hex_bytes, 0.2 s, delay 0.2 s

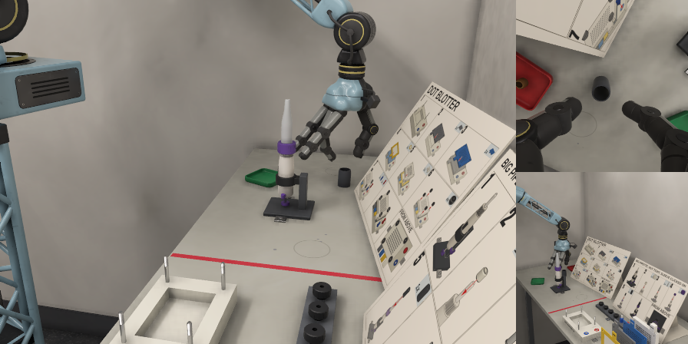R 211 341 1098, -1 100 1, -93 -1 -36, 50, tips 0 -38 176, 30 125 157, 0 36 178, -30 122 159. Base. Camera 1250, 0 34 94, 100 0 0

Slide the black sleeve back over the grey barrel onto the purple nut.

800800800800800800AB1800800800800800800800800800800800800800800800
